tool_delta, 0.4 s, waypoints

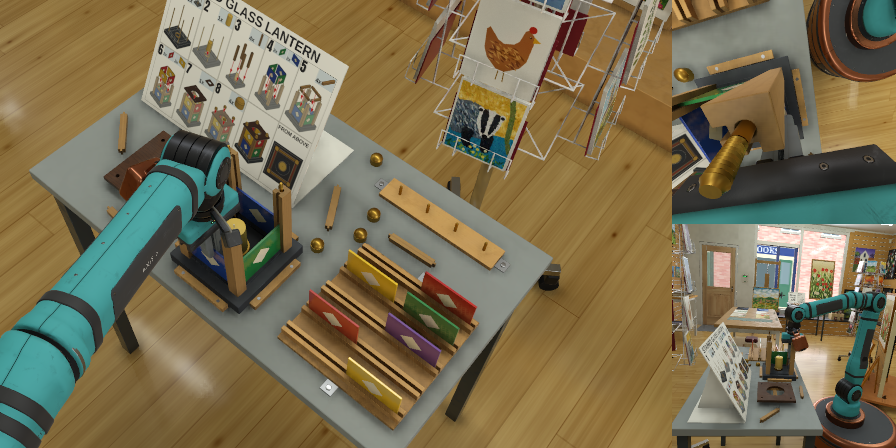R -166 1074 675, 0 100 0, -64 0 -77, 3. Camera 1172, 3 83 56, 100 -4 0

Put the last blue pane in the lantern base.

R500500502500500500513
